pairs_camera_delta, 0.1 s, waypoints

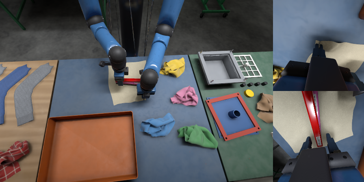R -94 -69 732, -5 39 92, 0 92 -39, 52. L 44 28 741, -6 39 92, -100 4 -8, 2. Base. Camera 704, 6 -39 -92

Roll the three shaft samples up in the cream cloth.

R: position x=-7 y=+1 z=-22 rotation rx=-0.4 ry=+2.6 rz=+6.2 | L: position x=+0 y=+1 z=+1 rotation rx=+0.3 ry=+0.1 rz=+0.0 grip=-2 | base forward=+0 left=+0 turn_left=+0.0
